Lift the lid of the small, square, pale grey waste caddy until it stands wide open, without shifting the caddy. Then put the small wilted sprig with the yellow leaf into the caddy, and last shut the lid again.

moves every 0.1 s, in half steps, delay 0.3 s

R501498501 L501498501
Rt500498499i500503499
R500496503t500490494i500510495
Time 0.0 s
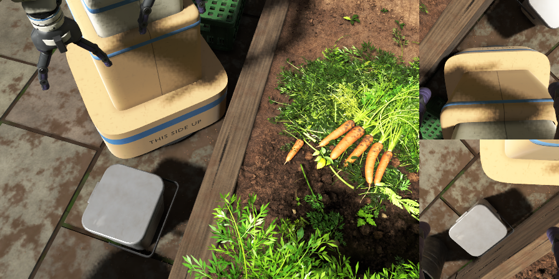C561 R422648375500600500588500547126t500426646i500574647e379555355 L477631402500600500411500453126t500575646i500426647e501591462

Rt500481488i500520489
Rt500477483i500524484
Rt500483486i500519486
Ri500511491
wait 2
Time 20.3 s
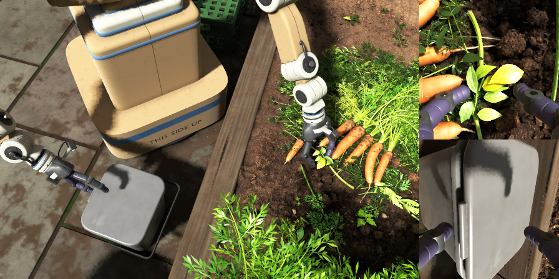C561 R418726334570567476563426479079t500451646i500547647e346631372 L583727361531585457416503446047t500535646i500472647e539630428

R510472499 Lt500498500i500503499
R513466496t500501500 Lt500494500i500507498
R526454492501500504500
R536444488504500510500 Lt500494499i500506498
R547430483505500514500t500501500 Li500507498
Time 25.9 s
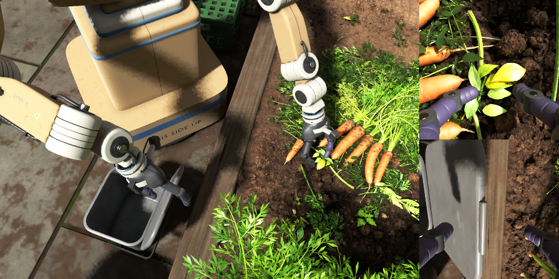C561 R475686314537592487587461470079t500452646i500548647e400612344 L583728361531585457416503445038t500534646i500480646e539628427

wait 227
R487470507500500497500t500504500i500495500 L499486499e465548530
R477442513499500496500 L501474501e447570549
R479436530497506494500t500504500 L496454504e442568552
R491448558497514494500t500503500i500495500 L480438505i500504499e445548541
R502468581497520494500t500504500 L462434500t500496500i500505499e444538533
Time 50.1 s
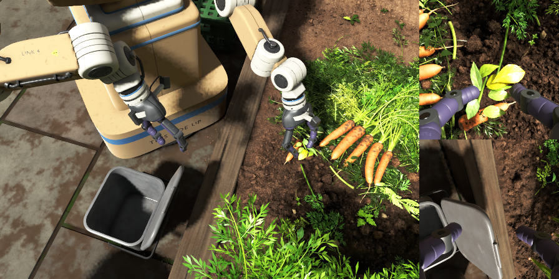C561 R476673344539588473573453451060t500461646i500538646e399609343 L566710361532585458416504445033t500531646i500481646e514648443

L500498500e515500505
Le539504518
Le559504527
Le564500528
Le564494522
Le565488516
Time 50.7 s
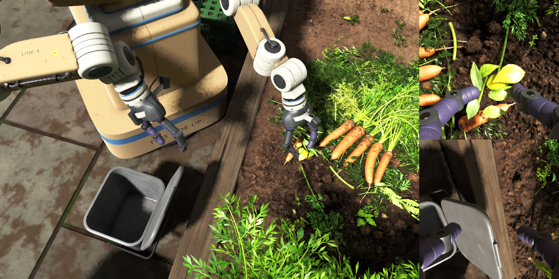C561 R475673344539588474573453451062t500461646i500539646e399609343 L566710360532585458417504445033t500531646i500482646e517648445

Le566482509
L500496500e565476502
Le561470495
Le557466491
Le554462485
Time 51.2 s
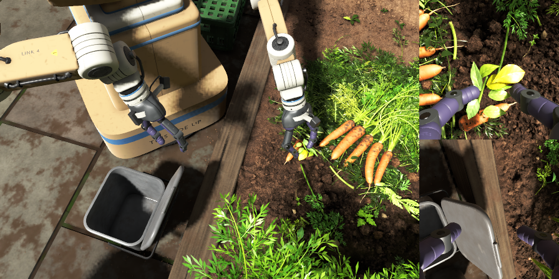C561 R475673344539588474574453451062t500461646i500539646e399609343 L566710361532585458417505445033t500531646i500482646e534647451

Le549458479
Le543456473
Le532462476
L500496503
hold
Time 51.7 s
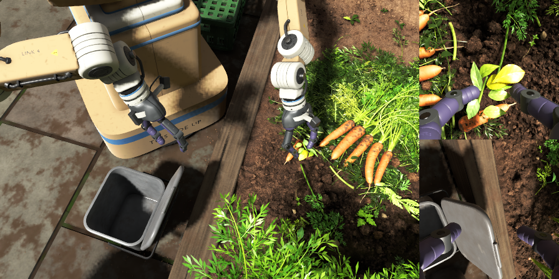C561 R476673344539588473574453451062t500461646i500539646e399609343 L566710360532585458416504445033t500531646i500482646e549638449

hold
hold
R491500505493486501500e489486494 L456500497500498500500e475518496
R483504511486474502500e479484489 L417504496500496500500e449536498
R476506512481466504500 L394506495500494500500t500496500i500506498e435544498
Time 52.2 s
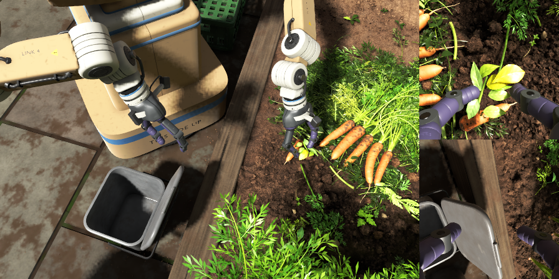C561 R475673344539588473574453451062t500461646i500539646e399609343 L566710361532585458417504445033t500531646i500482646e553634447

R477506513483466505500 L398506497500494500500e432540495
R478506512483466505500 L398504494499494499500e431532491
R478506512483466505500e463514502 L400506495499494499500e428526485
R478506512483466505500e462516503 L401506497499494499500e427518481
R478504512481466504500 L401508497500494500500e426514476
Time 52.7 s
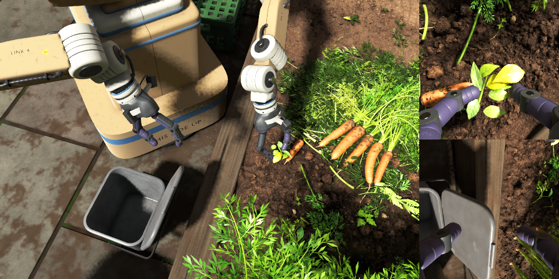C561 R472675346543586472583451474062t500461646i500539646e394607341 L548712359533585459418504442032t500531646i500482646e542641447

R478504512481464504500 L398512497e426506468
R477506511483466505500 L405520495500496497500e430496464
R478504512483466505500 L417540496e429490462
R478506512481466504500 L432556498e425486464
R478506512481466504500 L460550499
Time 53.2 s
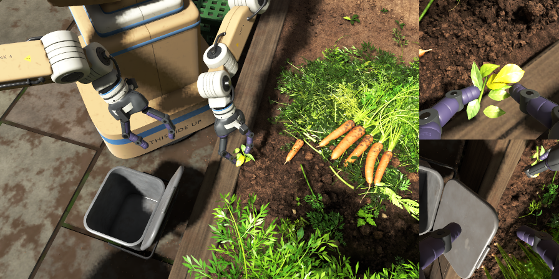C561 R466677349548583473587453512062t500461646i500539646e385609342 L519715358535585461421504438032t500530646i500482646e524646442

R478504512480466505500 L484534501
R481504512483466505500 L500516503
R481504512483464505500
R478506512481464504500
R478506512480464505500
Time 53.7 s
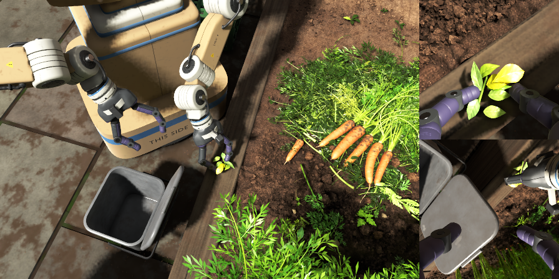C561 R460679352553581474581462545062t500461646i500539646e374611343 L507727357537584461422505437032t500531646i500482646e508643434

R480504511481466504500 Lt500495499i500506498
R480504511483466505500
R478506512481464504500
R481504512481468504500
R486502508489480502500
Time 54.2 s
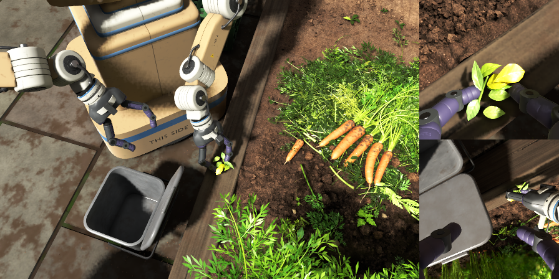C561 R455681354557580479563474573062t500461646i500539646e364611346 L507727357536585461422505438031t500530646i500482646e508643434

R497498503496492501500
R500498500
hold
Lt500497499i500504499
Lt500499500i500501500
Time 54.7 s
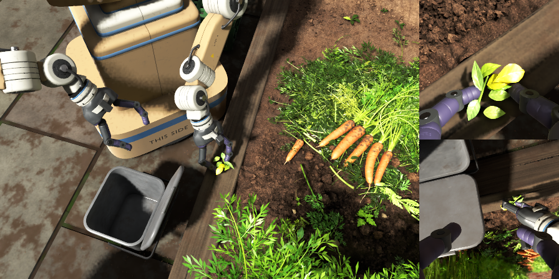C561 R451682356559579482549483585062t500461646i500539646e358611348 L507727357536585461422505438031t500530646i500482646e508643434

Lt500501500i500499500
Lt500503500i500496500
Lt500505500i500494500
Lt500513500i500479500
Lt500508500i500482500
Lt500502500i500487500
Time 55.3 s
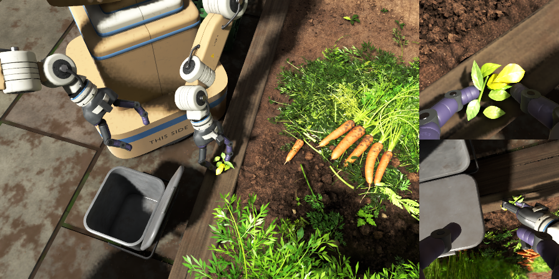C561 R452682356559579482549483585062t500461646i500539646e358611348 L507727357536585461422505438036t500532646i500480646e508643434

Lt500497500
hold
L498494504
L493480510
L488462517e515516525
L484436524
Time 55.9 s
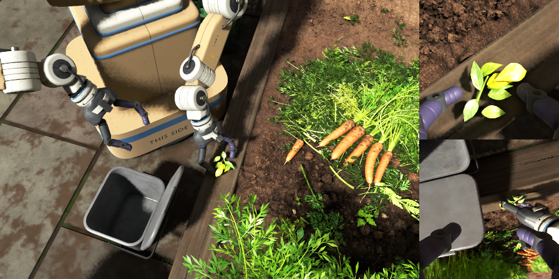C561 R452682356559579482549483585062t500461646i500539646e358611348 L507727357536585461422505438060t500539646i500462646e508643434

L486418532
L516422543500498500500
R506500503 L551440548500498500500
R537518507500502500500e544518492 L576458546
R570538508500504500500 L588468547
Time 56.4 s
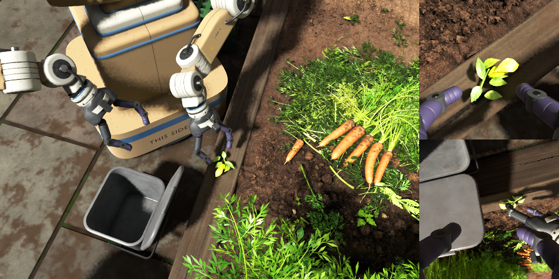C561 R452682356559579482549483585062t500461646i500539646e358611348 L504715362536585461422504438060t500539646i500462646e514647440

R589548510499504501500 L590472547
R590550511500504500500 L590472547
R587548511500506500500 L589472545
R590550511500506500500 L592472548
R590548511499506499500e597534527 L589472545
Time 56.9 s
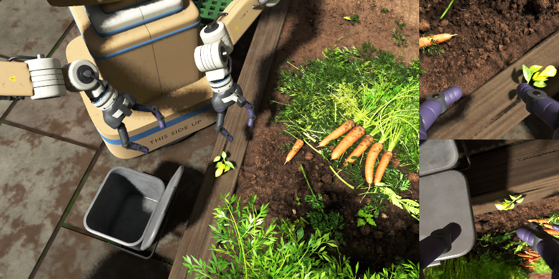C561 R464689357558579481551483585062t500461646i500539646e372617347 L522705374536585461422504437060t500539646i500462646e535647453

R590548511499506499500 L589472545e499508581
R592548510 L589472545e478512578
R583546510500504500500 L589472545e453520566
R551526507 L589470545e426524544
R518508505 L585474544e417524520
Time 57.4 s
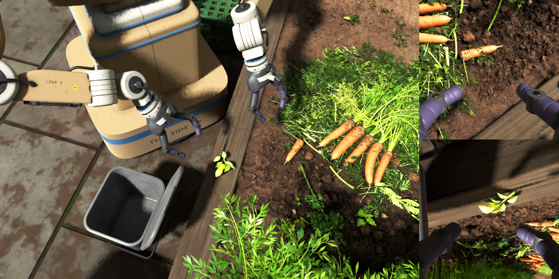C561 R487703360557579478555483582062t500461646i500539646e395628353 L545698386535585461422504437060t500539646i500462646e541648473

R501498501 L554482529e448514502
L525492512e484504498
hold
hold
hold
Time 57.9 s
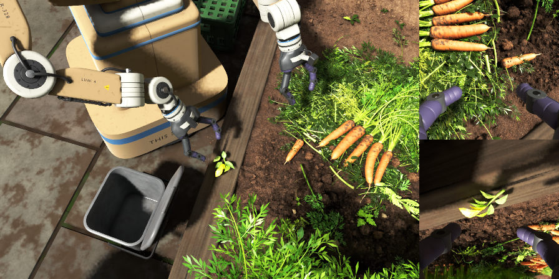C561 R498709361557579477556483581062t500461646i500539646e407631360 L565692396535585461422504438060t500539646i500462646e523653483

hold
hold
R497498497 L497494497
hold
hold
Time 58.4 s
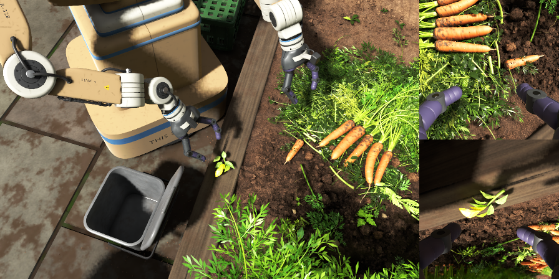C561 R498709361557579477556483581062t500461646i500539646e408631360 L566692397536585461422504437060t500539646i500462646e524653483

hold
R510526496501510501500t500501500i500499500
R522558491501520501500
R530572488501520501500
R530566485501514501500
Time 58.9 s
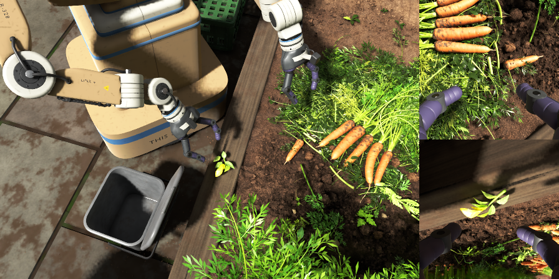C561 R498710361557579477557483581062t500461646i500539646e407631360 L566692396536585461422504437060t500539646i500462646e525653483

R526548487
R517526492
R509510495
hold
hold
